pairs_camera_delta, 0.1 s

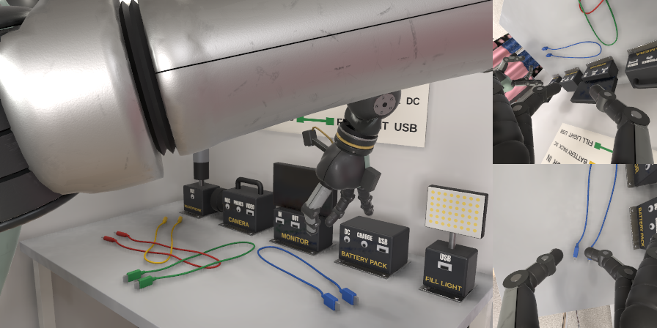R 129 96 764, -22 84 50, 74 -19 65, 28, tips 0 -25 145, 23 99 133, 0 21 146, -23 99 133. L -71 -78 1000, 46 87 -18, -3 22 98, 39, tips 0 30 145, 23 -100 131, 0 -27 147, -23 -100 131. Base. Camera 395, 0 -98 -20

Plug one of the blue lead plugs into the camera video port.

R: position x=+16 y=+16 z=-5 rotation rx=+0.0 ry=+7.4 rz=+4.0 grip=+1 thumb thumb_x=+0 thumb_y=+2 thumb_z=+1 index index_x=+0 index_y=+2 index_z=-2 middle middle_x=+0 middle_y=+2 middle_z=+0 ring ring_x=+0 ring_y=+2 ring_z=-2 | L: position x=+0 y=+0 z=+0 thumb thumb_x=+0 thumb_y=-1 thumb_z=+0 index index_x=+0 index_y=-2 index_z=-2 middle middle_x=+0 middle_y=+0 middle_z=+0 ring ring_x=+0 ring_y=-2 ring_z=-2 | base forward=+0 left=+0 turn_left=+0.0
